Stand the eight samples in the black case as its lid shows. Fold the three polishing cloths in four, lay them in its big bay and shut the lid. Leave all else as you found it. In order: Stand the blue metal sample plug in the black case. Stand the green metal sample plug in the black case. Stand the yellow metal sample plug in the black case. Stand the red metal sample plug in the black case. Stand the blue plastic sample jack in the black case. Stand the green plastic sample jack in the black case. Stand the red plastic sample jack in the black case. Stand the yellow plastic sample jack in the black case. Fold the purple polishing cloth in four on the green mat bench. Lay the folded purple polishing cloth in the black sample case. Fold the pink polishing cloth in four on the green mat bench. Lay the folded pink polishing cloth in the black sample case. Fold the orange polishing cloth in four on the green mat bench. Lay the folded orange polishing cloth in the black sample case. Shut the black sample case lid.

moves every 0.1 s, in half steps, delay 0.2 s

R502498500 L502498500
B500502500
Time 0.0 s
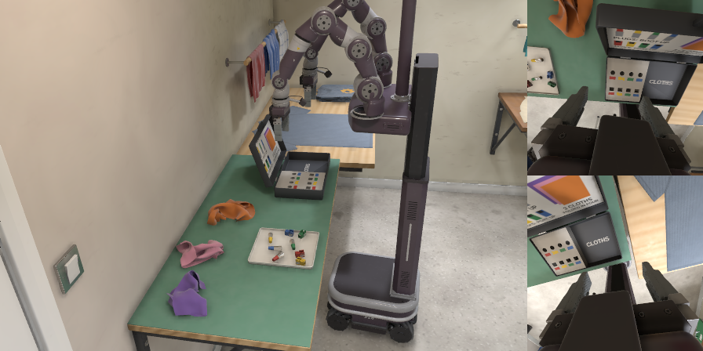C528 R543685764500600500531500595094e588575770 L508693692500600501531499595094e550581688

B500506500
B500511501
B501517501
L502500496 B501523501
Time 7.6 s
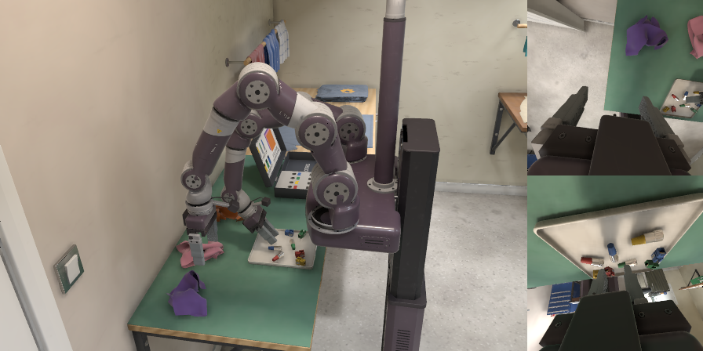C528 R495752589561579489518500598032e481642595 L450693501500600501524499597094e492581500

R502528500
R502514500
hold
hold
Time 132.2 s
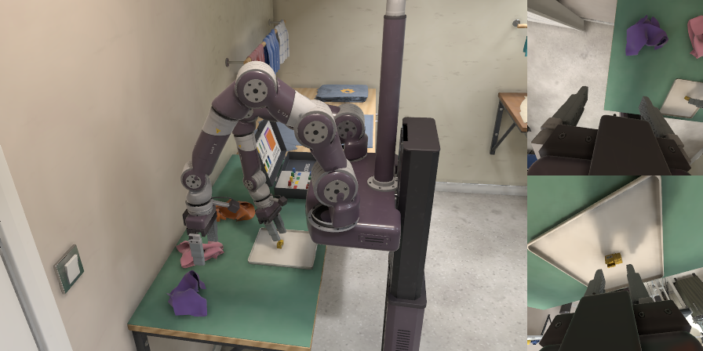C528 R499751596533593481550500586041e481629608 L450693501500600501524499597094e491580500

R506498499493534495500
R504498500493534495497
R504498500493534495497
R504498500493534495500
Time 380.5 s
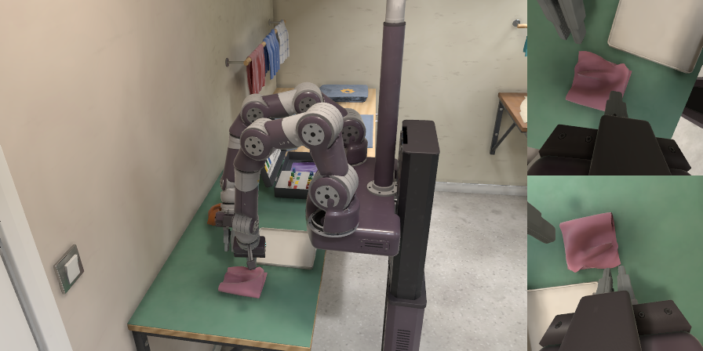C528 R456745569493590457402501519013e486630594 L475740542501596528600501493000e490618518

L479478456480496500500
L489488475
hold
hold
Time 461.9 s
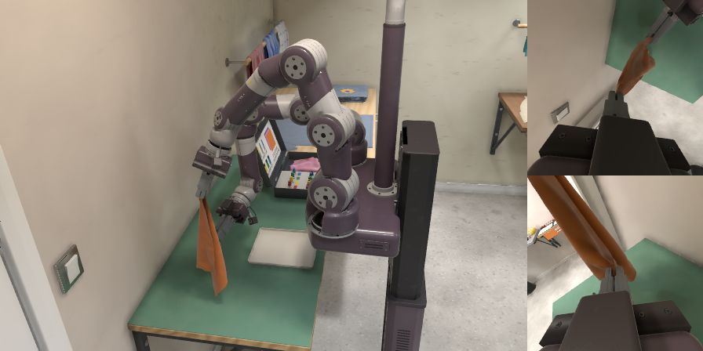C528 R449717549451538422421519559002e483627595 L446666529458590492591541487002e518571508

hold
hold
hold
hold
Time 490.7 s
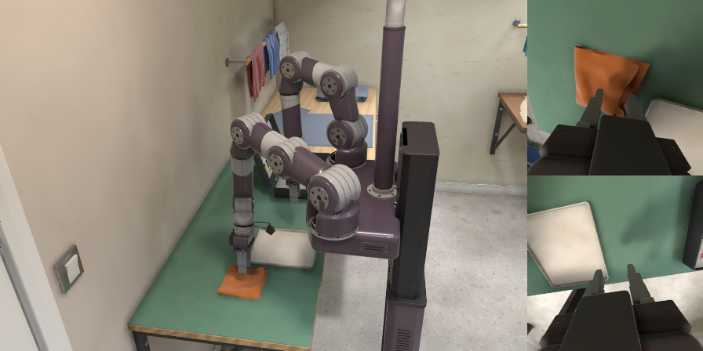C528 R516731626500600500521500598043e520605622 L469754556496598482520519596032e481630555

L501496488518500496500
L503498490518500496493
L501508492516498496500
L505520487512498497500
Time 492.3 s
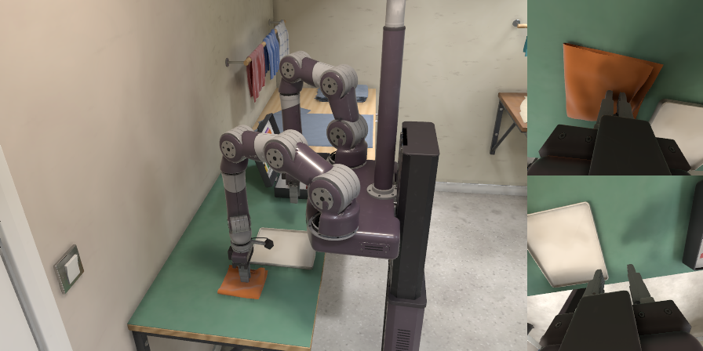C528 R516731626500600500521500598043e520605622 L469762552501600502521498598011e475636546

Le509502491
hold
hold
L502500498502500500497
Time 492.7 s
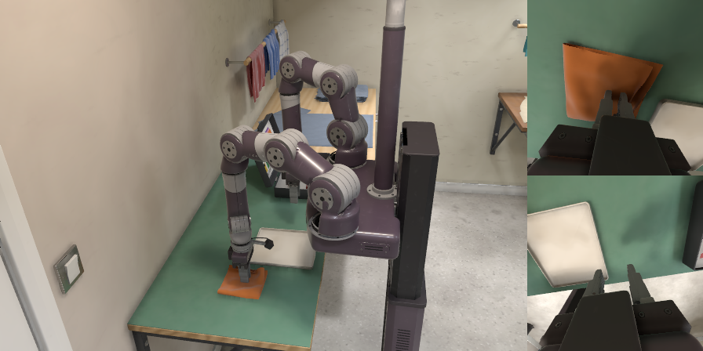C528 R516731626500600500521500598043e520605622 L469762552501600502521498598014e475636546

L502500498502500500506
L502500500
L502500504500500500508
L503500506
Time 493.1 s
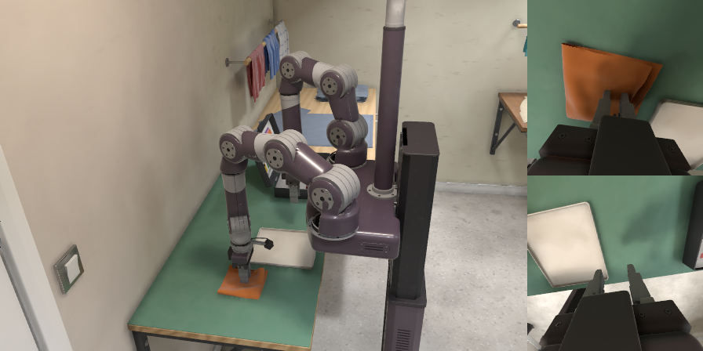C528 R516731626500600500521500598043e520605622 L469762552501600503521497598020e475636546

L503500506500500500507
L503500508
L505500507500500500507
L505500507
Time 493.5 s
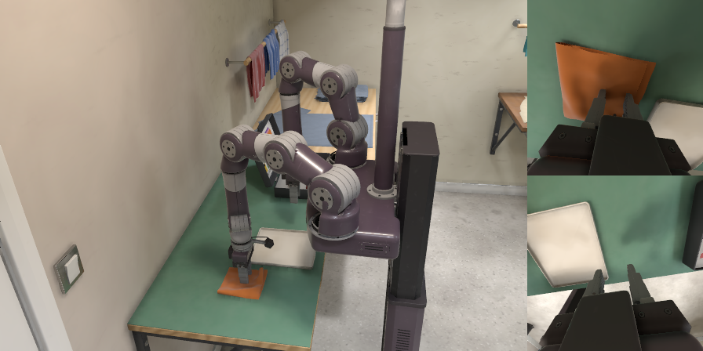C528 R516731626500600500521500598043e520605622 L470762554501600502520498598034e475636547

L503500506500500500507
L503500506
L503500506
L502500504
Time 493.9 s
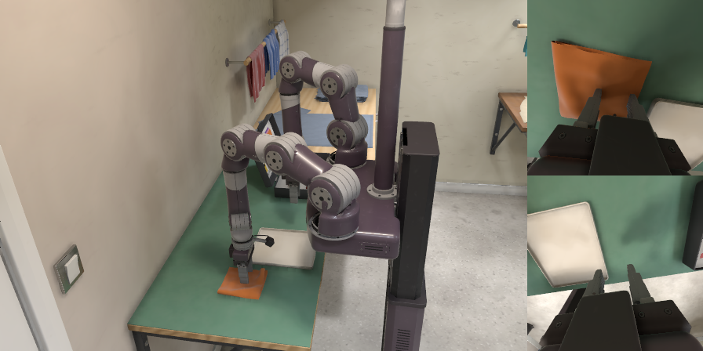C528 R516731626500600500521500598043e520605622 L470762555501600502520498598048e476636549

hold
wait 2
L502490498
L502478496
L499462488
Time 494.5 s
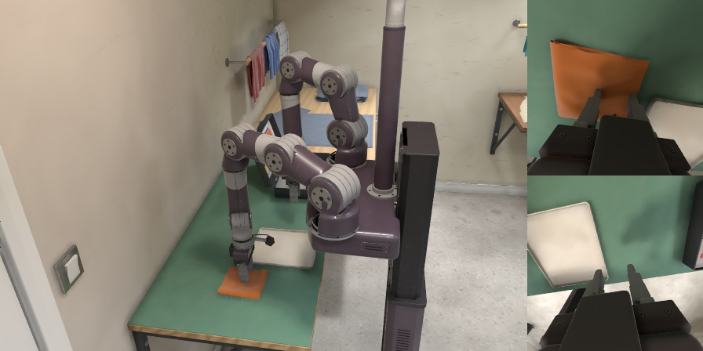C528 R516731626500600500521500598043e520605622 L470762556501600502520498598048e476635550

L498450480
L497450476
L499460476
L500478484
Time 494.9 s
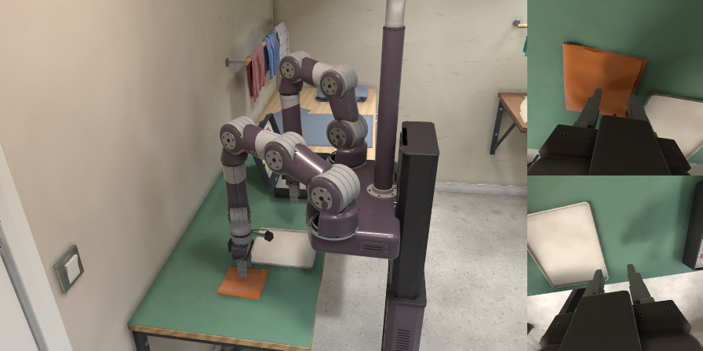C528 R516731626500600500521500598043e520605622 L469754554501600502520498598048e475627547

L503492492500500500500
hold
hold
hold
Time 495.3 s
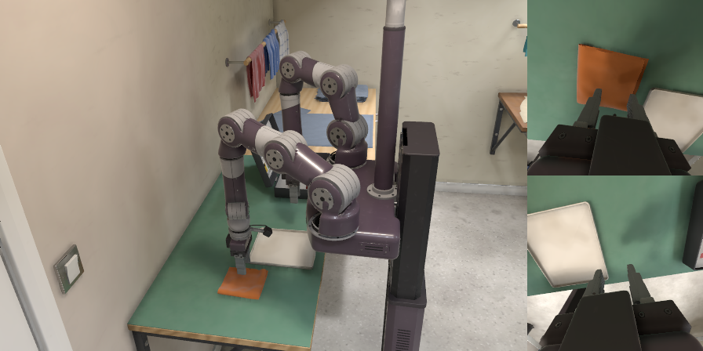C528 R516731626500600500521500598043e520605622 L469750552501600502520497598048e475624545

hold
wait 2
Le507502495
Le507502493
Le507502493
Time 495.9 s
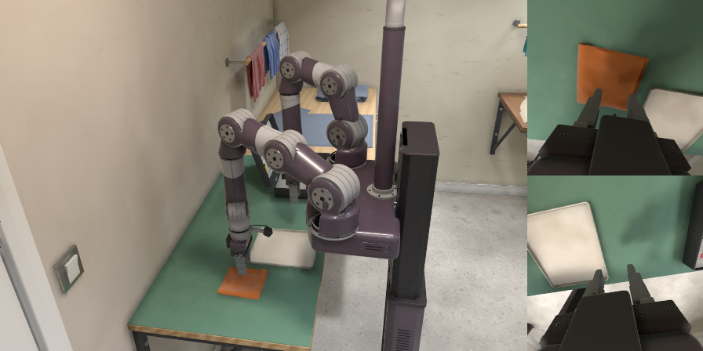C528 R516731626500600500521500598043e520605622 L469750552501600502520498598048e475624545

Le507502493
Le509502491
Le511502491
Le513504488
Le515504488
R497498494 L501496492
R485500476 L497486472
R468502453e454502469 L490472451498500500500e493474459
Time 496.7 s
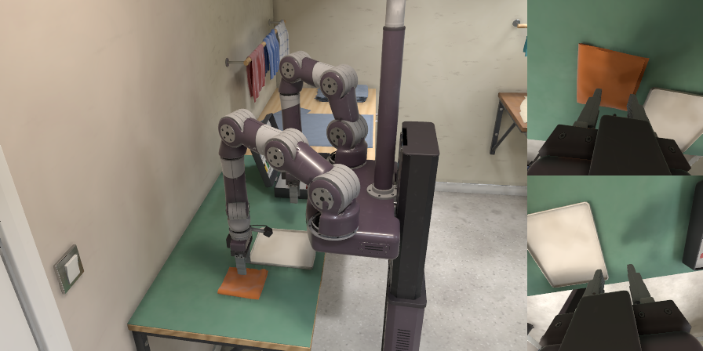C528 R515731626500600500521500598043e520605622 L469750551501600502520498598048e475624544

R452502431e434504453 L485460427e491462441
R442504418e434506433 L483454411498500500500e487456427
R438506415e444508422 L485454403e487456421
R440508415e446510422 L486456401496500500500e490458419
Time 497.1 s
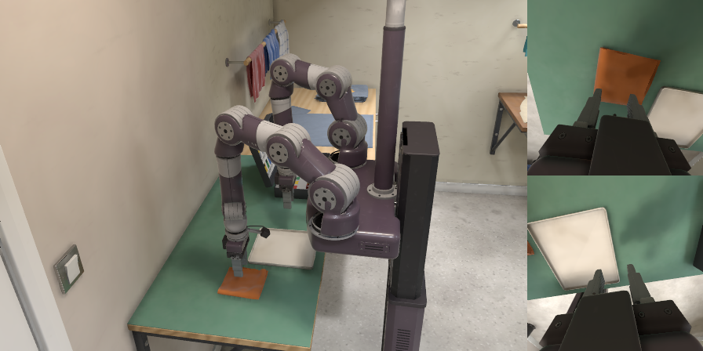C528 R506732613501600500521500598043e509605612 L466742538500600502521498598048e473616533

R441510412 L490460400e490462419
R443512412 L490464398
R445512412 L492468398
R450514415 L494472400
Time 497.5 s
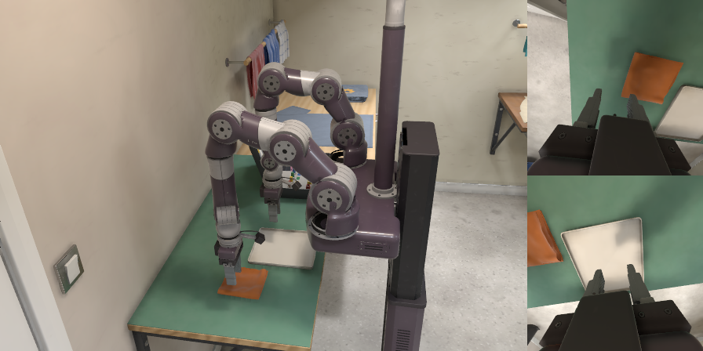C528 R493734595500600500521500598043e500608595 L463734518500600501521499598048e472608515

R457514425 L496476412
R462512434 L495480426
R464510438 L496482436
R461514428 L499484440
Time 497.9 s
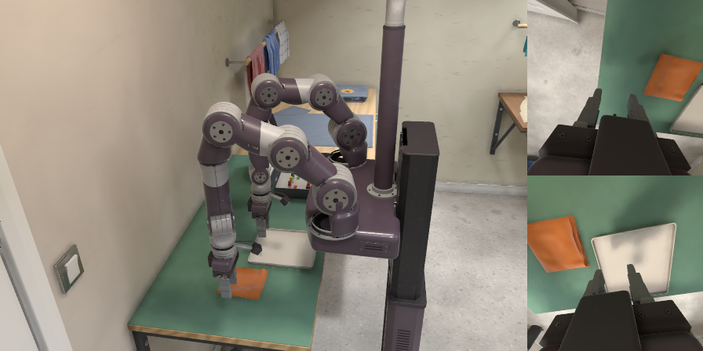C528 R484737579501600500521500598043e496612581 L461729499500600501521499598048e471603499

R460518418 L498486448e514492462
R460522414 L496490468
R464526420500500500500 Le516502496
R465524426 Le517500504
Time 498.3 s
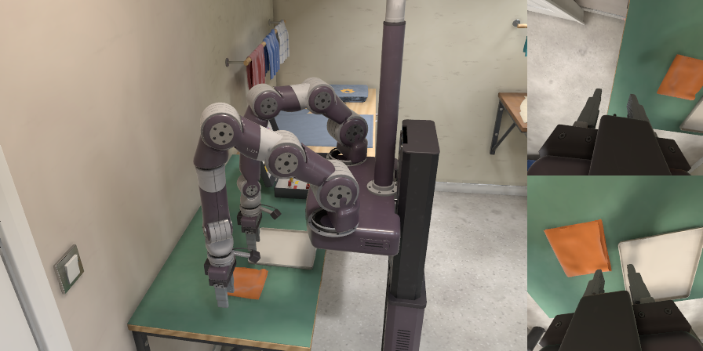C528 R476741563501600501521499598043e494617569 L461727489500600500521500598048e470600490

R472528433500500500500 Le523506505
R477526438 L504496504e525502505
R481530444500500502500 Le525504503
R486532447502500502500 Le523504503
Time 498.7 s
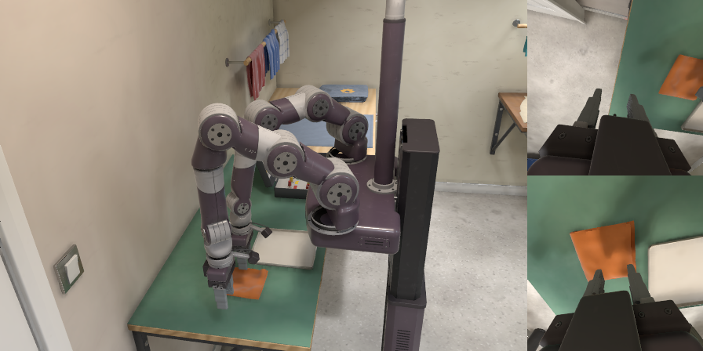C528 R469747548501600502521498598043e493625559 L460726489500600500521500598048e469600490

R486532451 Le523504503
R489528461500500500500 Le523504503
R495520472500500500500 Le523504503
R498510486 Le523504503
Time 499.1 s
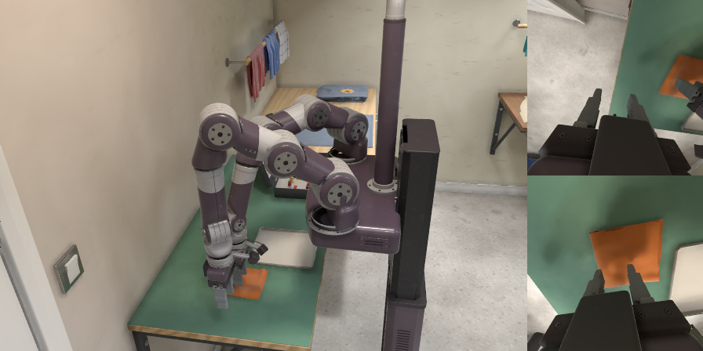C528 R466754537501600503521496598043e493635553 L461726489500600500521500598048e470600490

Le523504503
Le522504501
Le522504501
Le523504503
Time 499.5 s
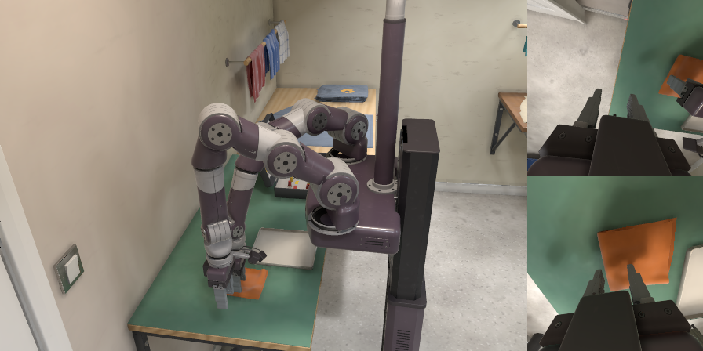C528 R465755536501600503521497598043e493637551 L461726489500600500521500598048e469600490

Le523504503
Le523504503
R504498502 Le523504503
Le523504503
Le523504503
Le523504503
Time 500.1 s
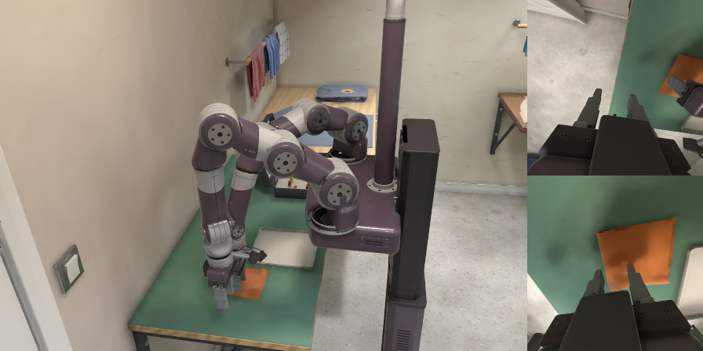C528 R465755536501600503521497598043e493637551 L461726489500600500521500598048e469600490

Le523504503
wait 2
R500508498
R499520494
R501528494 L502500502
R502528496
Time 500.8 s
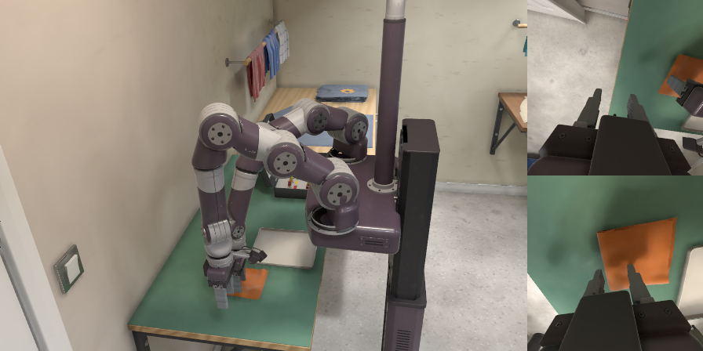C528 R465756535501600503521497598043e493639551 L461726489500600500521500598048e470600490

R502524500
R502516502
R502506502
hold
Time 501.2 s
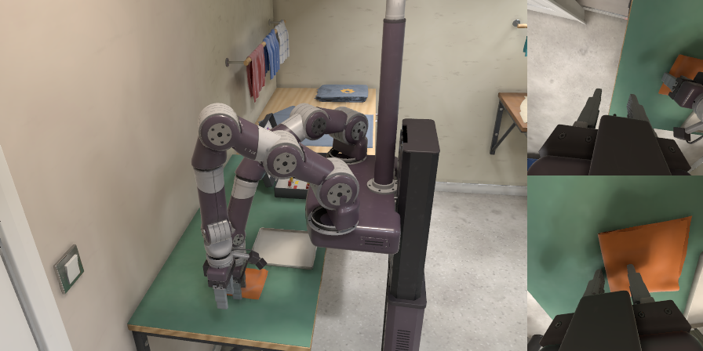C528 R465762534501600503521496598043e493644551 L461726489500600500521500598048e469600490

hold
R502500504500500500496
R503500506500500500491
R503500508
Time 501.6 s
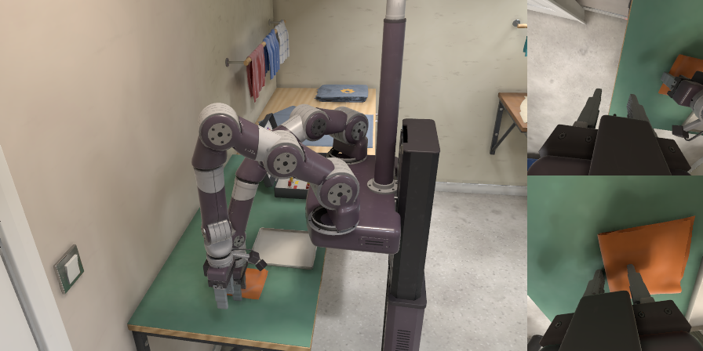C528 R465762534501600503521497598043e493644551 L461726489500600500521500598048e469600490

R503500508500500500492
R505500507
R505502507500500500497
R505500509
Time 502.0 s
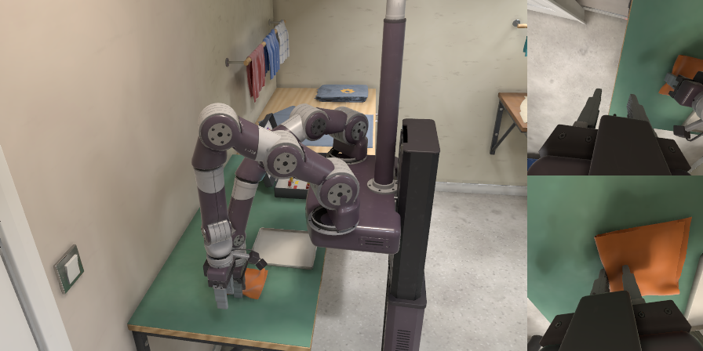C528 R465762535501600504521496598026e493644551 L461726489500600500521500598048e469600490

hold
R503500506
hold
hold
